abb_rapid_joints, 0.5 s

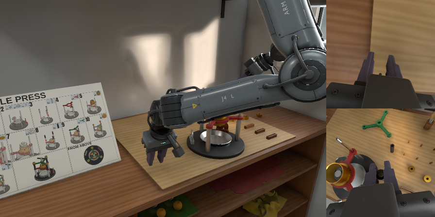R joints -9 41 -62 130 30 -50 12, 307 -62 229, 61 35 -71, 50 -86 0, 16. L joints -36 -4 34 107 -42 -45 5, 217 381 59, 37 -3 -93, -9 -100 0, 27. Torso joints 655. Base. Camera -401 715 505, 80 -48 -36, -51 -86 -1
T_ROB_R: MoveAbsJ [-8.6,40.9,-62.5,130.1,30.2,-50.0,12.0], vmax, fine, tool0;
T_ROB_R: g_MoveTo 16.0;
T_ROB_L: MoveAbsJ [-36.4,-4.3,34.2,106.8,-42.1,-45.4,4.7], vmax, fine, tool0;
T_ROB_L: g_MoveTo 27.3;
Set_torso [655.5];
Set_base [0.0,0.0,0.0];

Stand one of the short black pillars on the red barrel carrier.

T_ROB_R: MoveAbsJ [-21.0,23.1,-75.1,135.9,66.8,-42.9,-33.1], vmax, fine, tool0;
T_ROB_R: g_MoveTo 0.0;
T_ROB_L: MoveAbsJ [-36.3,-4.4,34.1,106.8,-42.0,-45.5,4.6], vmax, fine, tool0;
Set_base [0.0,-0.1,0.0];
